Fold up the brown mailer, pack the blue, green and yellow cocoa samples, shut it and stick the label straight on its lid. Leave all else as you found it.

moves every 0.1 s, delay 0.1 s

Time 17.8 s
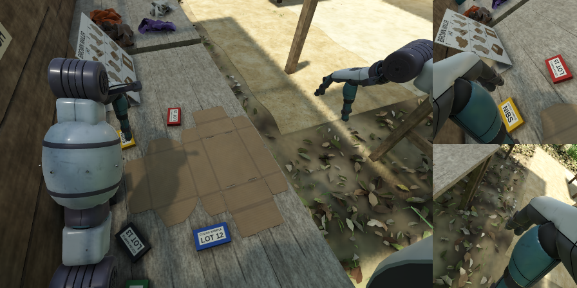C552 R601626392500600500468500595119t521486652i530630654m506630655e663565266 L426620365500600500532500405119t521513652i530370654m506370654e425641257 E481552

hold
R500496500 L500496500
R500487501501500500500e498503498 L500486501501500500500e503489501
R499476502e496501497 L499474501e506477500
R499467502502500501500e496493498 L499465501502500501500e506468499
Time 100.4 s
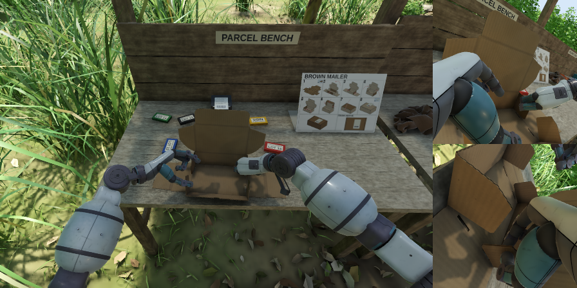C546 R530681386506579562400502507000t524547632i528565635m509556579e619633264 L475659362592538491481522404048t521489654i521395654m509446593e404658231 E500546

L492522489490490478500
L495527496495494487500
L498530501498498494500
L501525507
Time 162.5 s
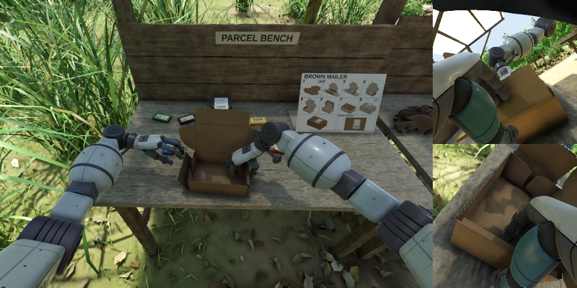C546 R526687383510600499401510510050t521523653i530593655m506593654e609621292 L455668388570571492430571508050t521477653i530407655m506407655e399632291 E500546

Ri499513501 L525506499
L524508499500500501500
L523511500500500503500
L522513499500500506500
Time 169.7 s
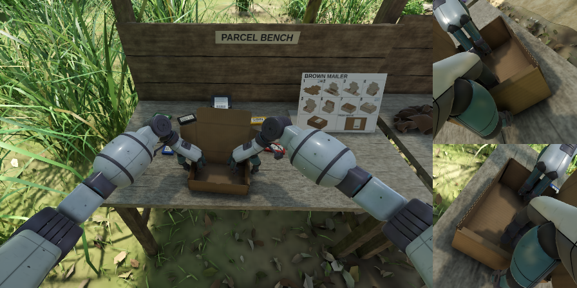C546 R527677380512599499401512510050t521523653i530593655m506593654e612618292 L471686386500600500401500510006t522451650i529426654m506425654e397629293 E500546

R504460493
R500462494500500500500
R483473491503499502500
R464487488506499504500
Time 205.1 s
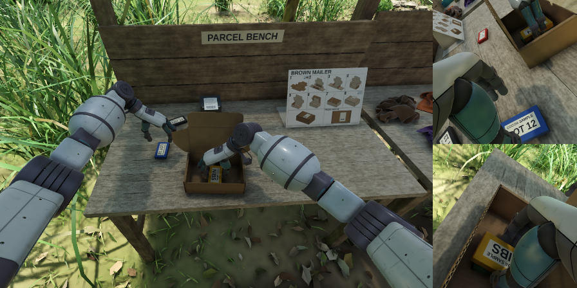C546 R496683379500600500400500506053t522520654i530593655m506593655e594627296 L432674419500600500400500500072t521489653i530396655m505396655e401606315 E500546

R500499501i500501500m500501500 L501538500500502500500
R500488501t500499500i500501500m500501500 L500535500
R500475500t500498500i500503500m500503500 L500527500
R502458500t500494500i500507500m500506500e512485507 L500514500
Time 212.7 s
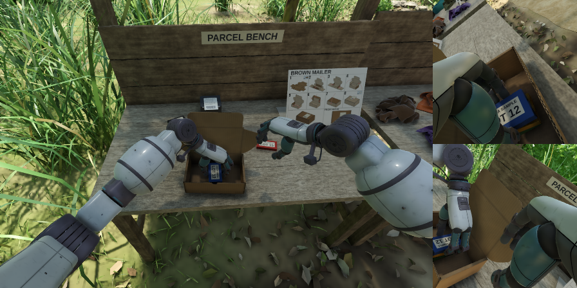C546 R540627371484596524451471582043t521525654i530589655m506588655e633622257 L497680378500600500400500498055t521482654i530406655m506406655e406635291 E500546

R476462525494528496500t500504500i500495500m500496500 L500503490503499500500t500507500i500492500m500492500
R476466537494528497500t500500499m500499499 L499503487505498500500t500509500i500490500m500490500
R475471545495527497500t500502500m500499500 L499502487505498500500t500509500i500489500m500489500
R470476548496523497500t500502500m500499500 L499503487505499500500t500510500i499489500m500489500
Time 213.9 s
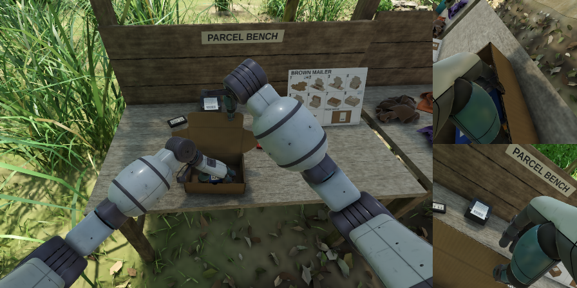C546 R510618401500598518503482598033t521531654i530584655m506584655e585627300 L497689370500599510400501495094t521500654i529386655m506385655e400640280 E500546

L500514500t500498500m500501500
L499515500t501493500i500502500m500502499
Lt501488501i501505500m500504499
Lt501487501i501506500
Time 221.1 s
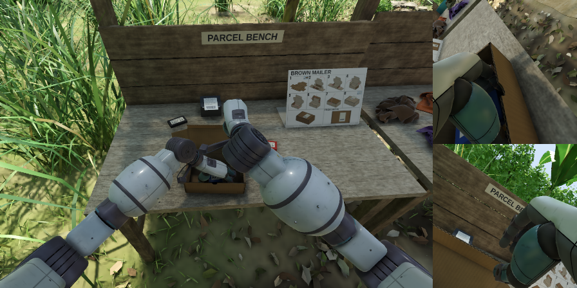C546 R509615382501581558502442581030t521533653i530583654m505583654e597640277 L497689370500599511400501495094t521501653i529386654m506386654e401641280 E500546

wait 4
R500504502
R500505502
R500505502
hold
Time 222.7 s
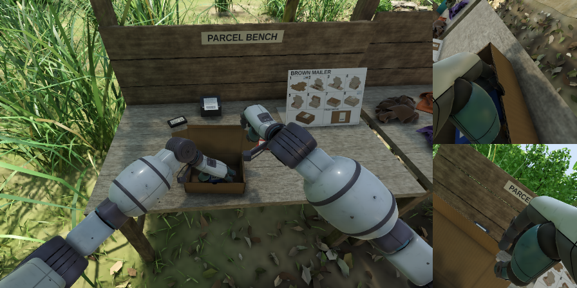C546 R529624381488588546472452583018t522538653i530577655m505578654e624630262 L497689370500599511400501495094t520501653i529386654m506386654e400641281 E500546

R543518506494475500500t500504500i500495500m500496500e549459482
R534519512495477501500t500504500i500495500m500496500e545452497
R526519516496478502500t500504500i500495500m500496500e536452509
R523518519496480502500t500504500i500495500m500496500e521464514
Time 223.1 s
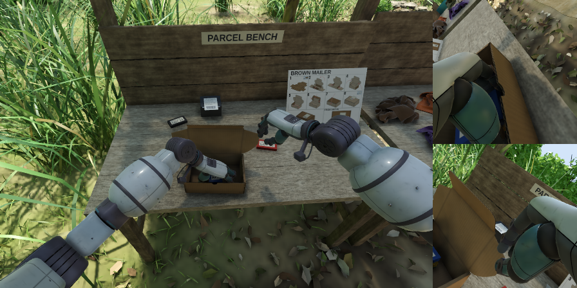C546 R542630382476590535449457574009t522543653i529571655m505573654e638617257 L497689370500599511400501495094t520501653i529386654m506386654e401641280 E500546

R519520522496480502500t500504500i500495500m500496500e502486518
R513522526497479503500t500504500i500495500m500495500e486504524
R509524530497478503500t500504500m500495500e475513531
R508524532497477503500t499504500m500495500
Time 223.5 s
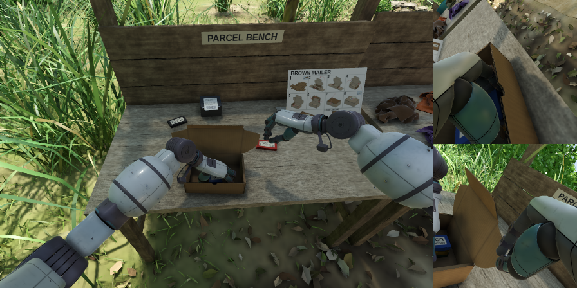C546 R548638390465591523430458559000t522547653i529566655m505568654e641610264 L497689370500599511400501495094t520501653i529386654m506386654e401641281 E500546

R507524534498475504500t500501499i500498499m501500500
R506527535498474504500t500508498i500494498m501498499
R501527534498475503500t502515495i500489496m501496498
R493527531498478502500
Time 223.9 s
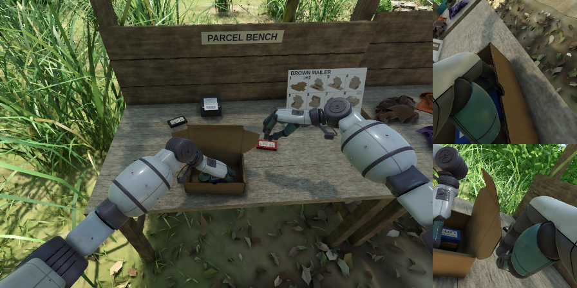C546 R551648402455589507417455533000t521550653i530564655m506565654e625615282 L497689370500599511400501495094t520501653i529386654m506386654e401641280 E500546

R485526527498480501500t501506498i500495498m500499500
R474522516498487500500t500500499i500498499m500502501
R465516506i500499499
R470513493
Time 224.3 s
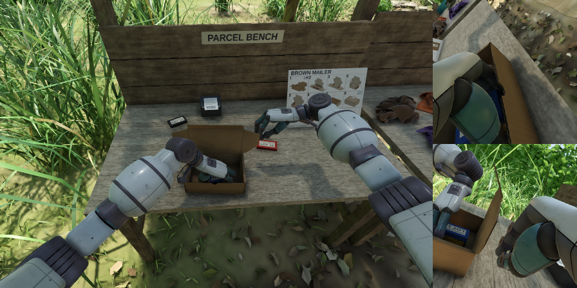C546 R541657409452587494413453514000t521550652i531564655m506564654e603613304 L497689370500599511400501495094t521501653i530386654m506386654e401641280 E500546

R483508486e508510486
R497505480502502501500e520512476
R504503477503503504500
R504504474505503508500
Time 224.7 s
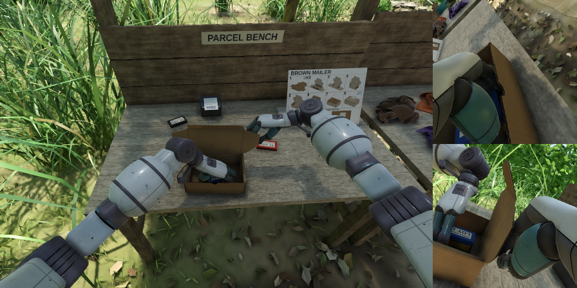C546 R537659402451587497414452515000t521550652i531565655m506565654e608618296 L497689370500599511400501495094t520501653i530386654m506386654e401641280 E500546

R500504474507503510500i499497499
R493504474508503512500t501503500
R488503477507504512500
R482504481505504512500t501503500
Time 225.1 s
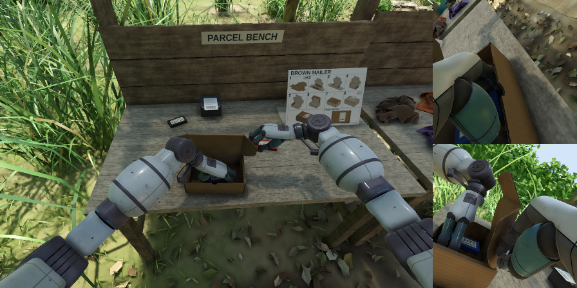C546 R535659392439579508422439513000t521549653i530564654m506565654e612628281 L497689370500599511400501495094t520501653i529386654m506386654e401641280 E500546

R477504486503505511500t501502499
R474504491502508508500e494519476
R473503495501510505500i500499500
R470503499500512502500
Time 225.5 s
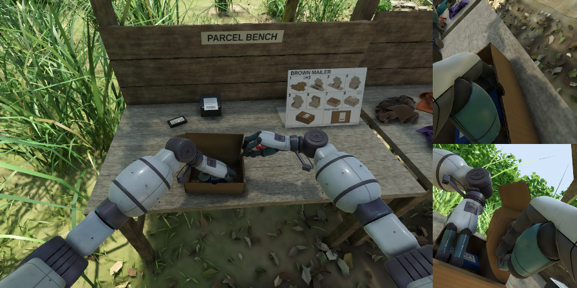C546 R525659388432571518431430518000t521549652i530564654m506561652e610636271 L497689370501599511400501495094t521501653i529387654m506386654e400641280 E500546

R470503505500513501500
R475502511500512500500
R480503515500509500500i500498499
R485502517500506500500
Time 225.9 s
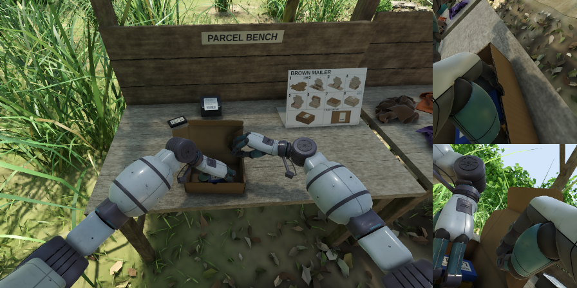C546 R516659391435571528435429528000t521549652i530564655m506563653e607640267 L497689371500599511400501495094t520500653i529386654m506386654e401641281 E500546

R488502517
R493502512500502500500t501503500i500497499
R498501505
R502497491499502497500
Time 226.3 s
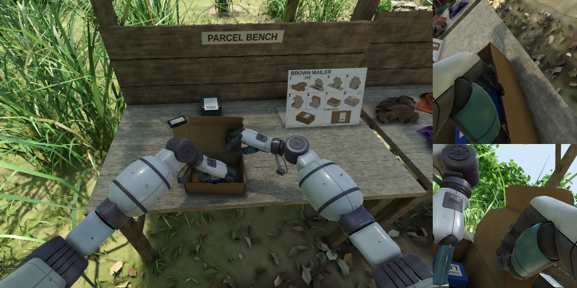C546 R513659395436571530436429530000t521549653i530564654m506563653e604640270 L497689370500599511400501495094t520501653i529386654m506386654e401641280 E500546

R507490480497503494500e534485487
R521485473495505491500
R535484472493506489500i500498499
R547485474493506489500
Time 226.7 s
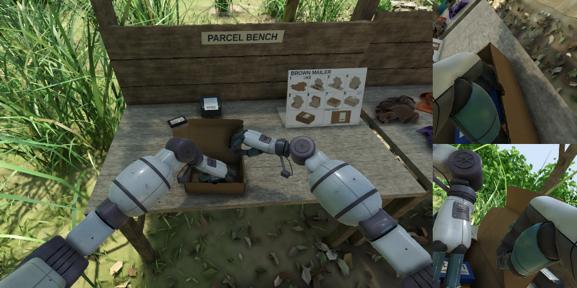C546 R520654385447579530431439539000t521550653i530564654m506564654e622631263 L497689371500599511400501495094t520501653i529386654m506386654e401641281 E500546

R553486478493506489500
R553488481493506490500
R549489483493506491500
R539492486494505492500
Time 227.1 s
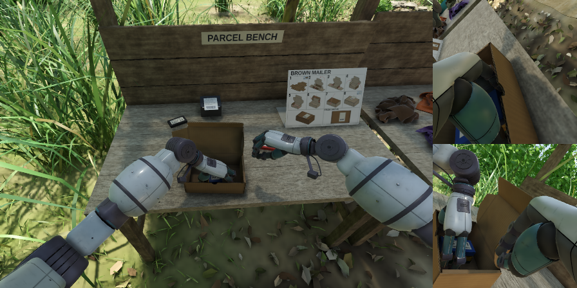C546 R541648376461588527427453550000t521550653i530565654m506565654e641614255 L497689371500599511400501495094t520501653i529386654m506386654e401641281 E500546

R529494491496504494500
R516497496497502497500e513483496
hold
hold
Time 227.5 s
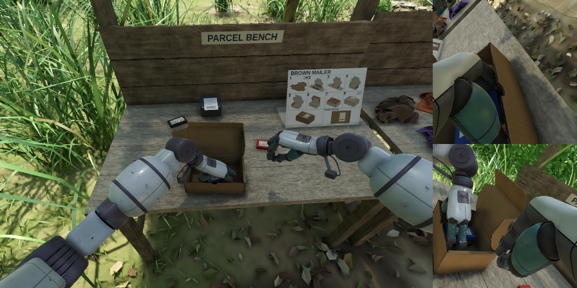C546 R550646373467591524427459555000t521550653i530565654m506565654e647607252 L497689370500599511400501495094t520501653i529386654m506386654e401641281 E500546

hold
hold
Rt500497500i500502501m499505501 L499507500
Rt500478502i500521503m499523503 L499499500
Rt500459501i500538502m499536502 L499488500501500500500
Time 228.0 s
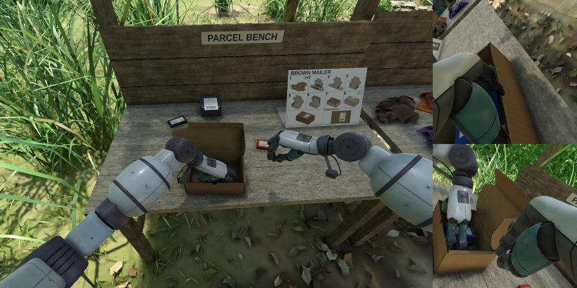C546 R549647372467591524427459555000t521549653i530566655m506567654e647607252 L497689370500599510400501495094t520500653i529386654m506386654e400641280 E500546

Rt500456500i499540500m500538500 L500475499502500500500t501497500
L500461496503500500500t501501500i500499500m500499500
Ri500517497m501517498 L500455493503500500500
Rm500509499 L500458494
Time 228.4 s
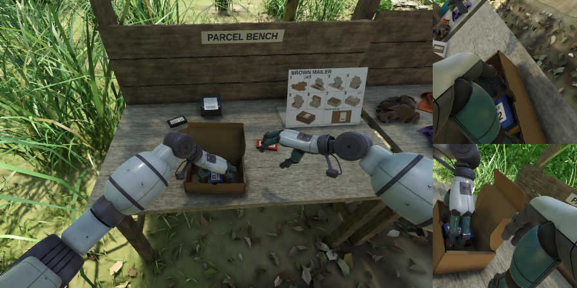C546 R549646372467591524427459554083t521504654i530608656m506607655e647606251 L496677369500599514400501495092t521498654i530386655m506386654e397638281 E500546

L500468496501500500500
Ri500502500 L500484498
hold
hold
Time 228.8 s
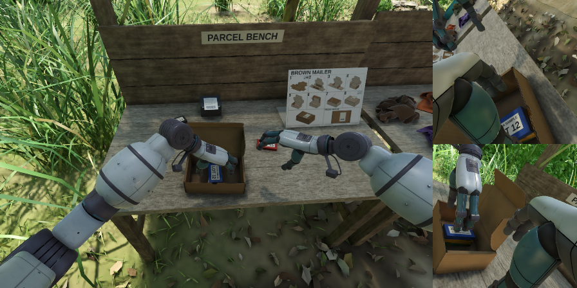C546 R549646372467591524427459554093t521502653i530615654m506614655e647607251 L496665368500599516400501494093t521499654i530385655m506385654e395636283 E500546

hold
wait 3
R500502498 L500504499
hold
R500501498
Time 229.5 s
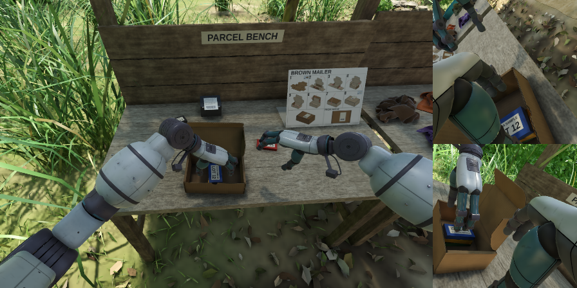C546 R549646372467591524427459554093t521502653i530615655m506614655e648607251 L496666368500599516400501495093t521499654i530385655m506385654e395636282 E500546

R500501499
L500502500
hold
L499498499t500499500i500503500m500503500
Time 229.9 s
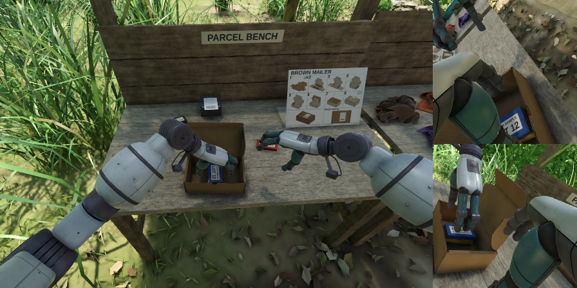C546 R549646372467591524427459555093t521502653i530615655m506614655e648606251 L496666368500599516400501495093t521499654i530385655m506385654e395636282 E500546

L495487497501499499500t500496500i500505500m500505500
R497502498500499499500 L485478495501496496500i500505500m500505500
R485505494500496496500 L465477495498490492500t500496500i500505500m500505500e474501475
R470510489499492493500 L445482497495485488500t500496500i500505500m500505500
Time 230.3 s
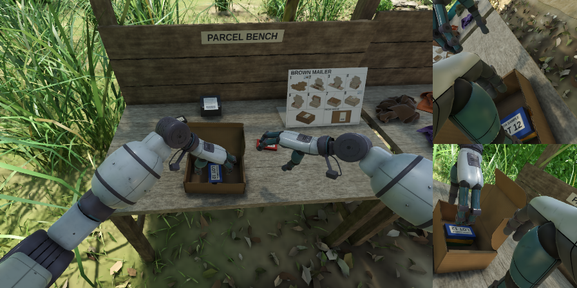C546 R549647371468592524426460554093t521502653i530615655m506614655e647607252 L493660366503599517401504491086t522496654i530390655m506390654e389636278 E500546

R455514485499488490500 L434485499493483485500i500505500m500505500
R446516484498485488500 L432486505493485484500t500496500i500505500m500505500
R440518486498483486500 L436489518493491485500t500496500i500505500m500505500
R437518493498483485500 L441493532494499486500i500505500m500505500
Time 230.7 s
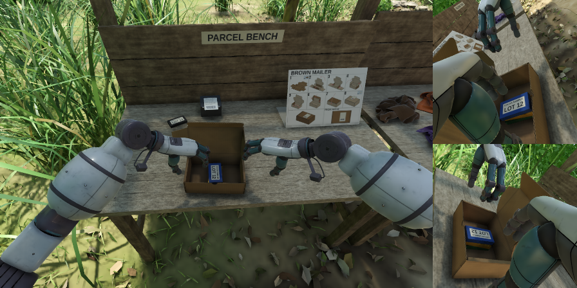C546 R531653365477596517413472540093t521502653i530615655m506614655e638613264 L469653367520598510407522469076t522492654i530396655m506396654e375634265 E500546

R436517502498483486500 L449497546495508487500t500496500i500505500m500505500e505490525
R437518509498484487500 L455500553496513488500t500496500i500505500m500505500
R441521513498485488500 L460500554497515489500t500496500i500505500m500505500
R450527512498488490500 L465501549498514490500t500496500i500505500m500505500
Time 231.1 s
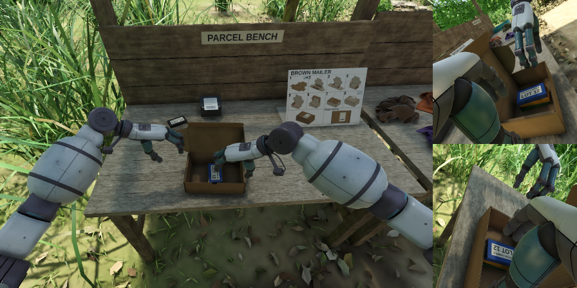C546 R506660366493599512402491519093t521502653i530615655m506614655e617619286 L450652385538593500410537478065t522487653i530402655m506402654e380628279 E500546

R469534509499492494500 L473500538498511492500t500496500i500505500m500505500
R486541505500496497500 L482500526499508495500t500496500i500505500m500505500
R498544503 L491499513t500495500i500505500m500505500
R501541502 Lt500495500i500505500m500505500
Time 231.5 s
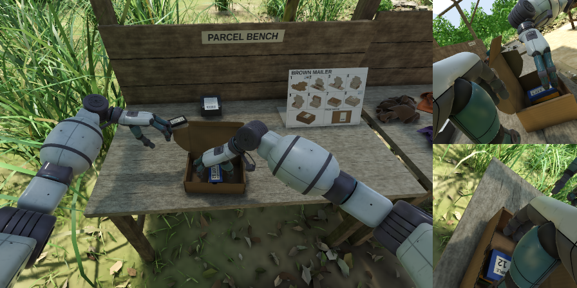C546 R495675370501600510400500509093t521502653i530615655m506614655e605624291 L440651398548587492412547490055t522483653i530408655m506408654e387621295 E500546

R502533502 Lt500495500i500505500m500505500
R500525501 Lt500495500i500505500m500505500
R499518501 Lt500495500i500505500m500505500
R500515500 Lt500495500i500505500m500505500
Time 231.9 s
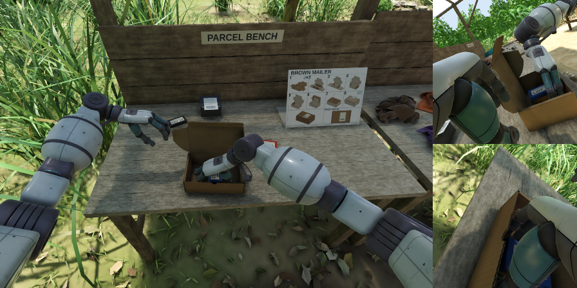C546 R495687371500599510400499509093t521502653i530615655m506614655e603627290 L439651399547588492412546490043t522477654i530414655m506414654e387620295 E500546

R501513499 Lt500494500i500505500m500505500
R501516499 Lt500494500i500505500m500505500
R502517500 Lt500494500i500505500m500505500
R502517500t501501500 Lt500494500i500505500m500505500
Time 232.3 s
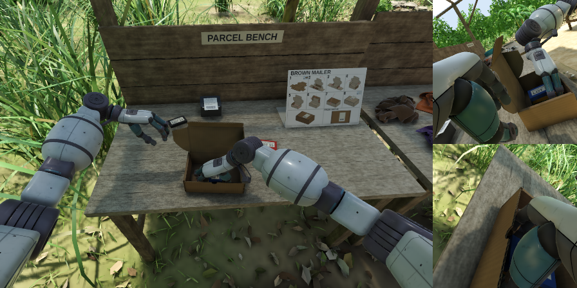C546 R495688372500599511400499509093t520500653i529613655m506614655e602628291 L439651400547588492412546490030t522471654i530420655m506420654e387621296 E500546

Rt502501500 Lt499494500i500505500m500505500
Ri501502500 Lt499494500i500505500m500505500
Rt503502501i501503500 Lt500494500i500505500m500505500
Lt500494500i500505500m500505500
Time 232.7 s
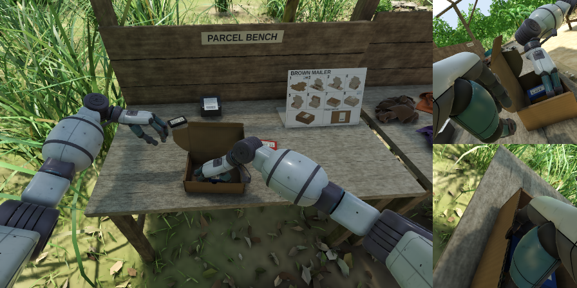C546 R495688372499599510400498509094t520500653i529613654m506614655e602628290 L439652399547588492412546490017t521464654i530426655m506426655e387621296 E500546

Rt503503501 Lt500494500i500506500m500505500
Ri501503500 L499498505t500494500i500506500m500505500
Rt504503501 L499497506t500494500i500506500m500505500
Ri501504500 L499497506t500494500m500504500
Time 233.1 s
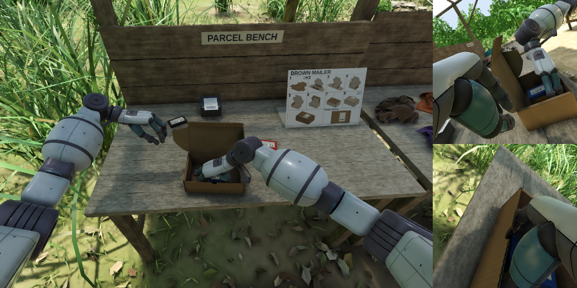C546 R495688372500599510400499509093t520500653i529614654m506614655e602628291 L439651400547588492412546490006t521458654i530432655m506431655e387621296 E500546

Lt500494500
Lt500494500
Lt500496498i500503498m500502499
Ri501504500 Lt500495498
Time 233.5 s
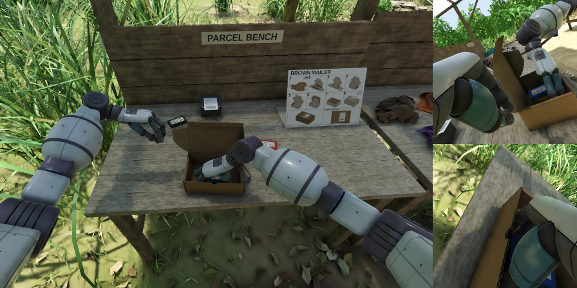C546 R495688372500599510400499509093t521501653i530614655m506614655e602628291 L439651400547588492412546490000t521451654i530435655m506435655e387620297 E500546

Rt504503500 Lt500498499i500502499m500501500
Lt500496499i500503499
L501501506
Ri501504500 L503506517499500500500i500503499m500500499
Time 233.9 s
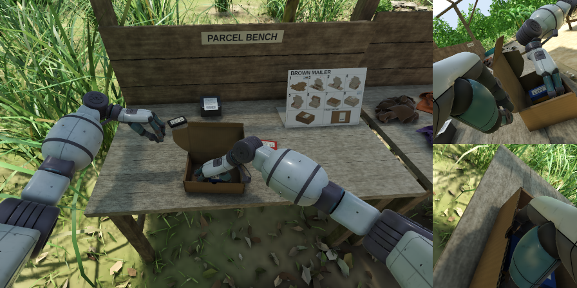C546 R495688372500599510400499509093t521501653i530614655m506614655e602628291 L439651400547588492412546490000t521450653i530435655m506437654e387620297 E500546

Rt504503501 L508511527
L520517530
L532518525
L540516513
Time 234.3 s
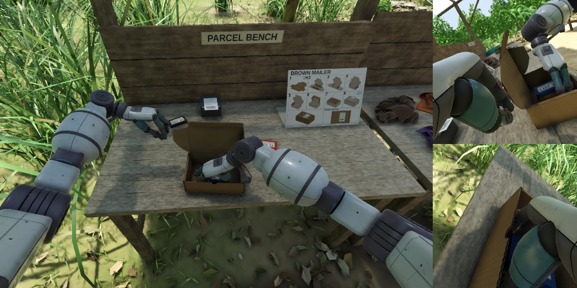C546 R495688372500599511400499509093t522501653i530614655m506614655e602628290 L444655409547588491412546490000t521450653i530435655m506437654e397616307 E500546

Ri500505500 L537511501
L523509489
L508506484501499499500
Ri500504499 L496504479502498496500
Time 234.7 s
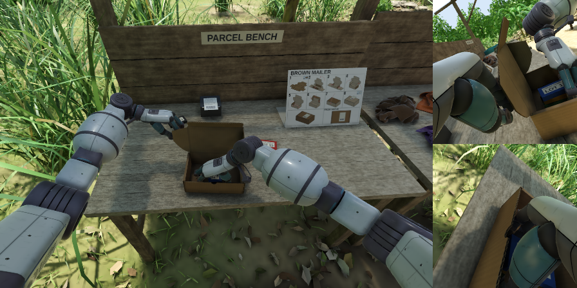C546 R495688372500599510400499509093t522502653i530615655m506614655e602628291 L456659408546588491411545490000t521450653i530435655m506436654e399621304 E500546

L494503476504497494500e480523465
L496503474506497491500
L501503475507497489500
L508503476507497488500
